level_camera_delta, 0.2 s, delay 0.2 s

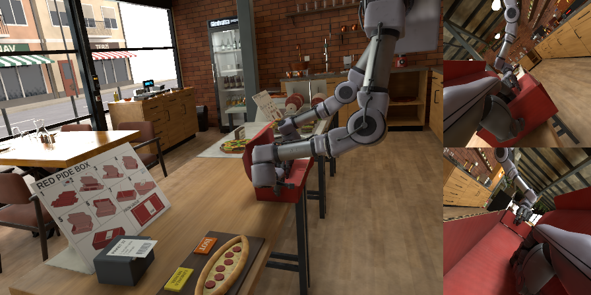R 224 527 1306, -19 89 -42, -39 -46 -80, 0, tips 21 44 80, 21 50 126, 5 43 74, -11 40 66, -27 37 60. L 158 496 1089, 10 90 43, -34 44 -83, 18, tips 14 -34 122, 22 -67 125, 5 -67 125, -12 -43 56, -28 -40 50. Base. Camera 1339, -3 27 96, 99 11 0

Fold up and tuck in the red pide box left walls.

R504513500503501500500t500500500i498476488m500500500r500500500l500500499 L499505498472500510484t504477490i499520493m500520490r500500501l500500500 B500500500
